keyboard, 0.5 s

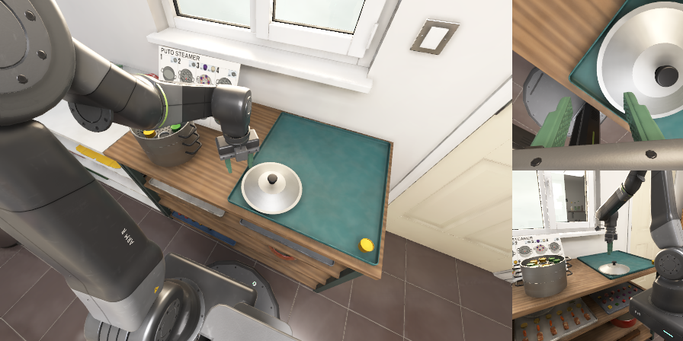R -51 494 381, -1 100 0, 95 1 31, 54. Base. Camera 1446, 0 81 59, 100 0 0

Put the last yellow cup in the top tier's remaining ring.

> d107 f26 s54 e16
